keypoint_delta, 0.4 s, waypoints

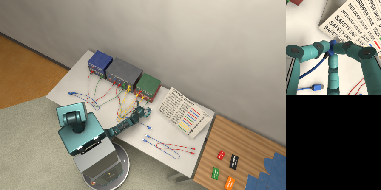R 170 1513 648, 76 52 39, 62 -41 -67, 11, tips 0 -16 152, 7 4 150, -15 9 153. Base. Camera 2449, 7 88 47, 100 -8 0

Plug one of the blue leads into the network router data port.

R487454516446501549441511578t500505498i499500500m506497497 B500500500
